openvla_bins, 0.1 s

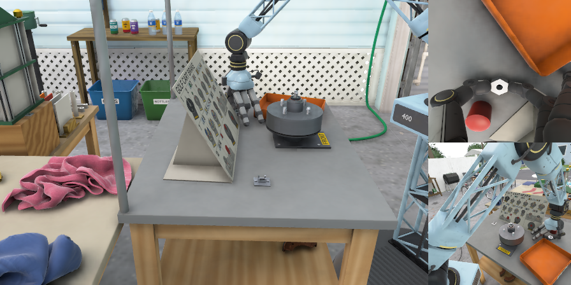R 90 -114 1479, 1 90 44, 42 40 -82, 30, tips 0 -28 158, 30 124 157, 0 25 160, -30 125 157. Base. Camera 555, -1 -90 -44

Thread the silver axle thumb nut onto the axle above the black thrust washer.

128 128 128 128 128 128 24 128 128 128 128 126 130 128 127 126 128 125 130 128 128 128
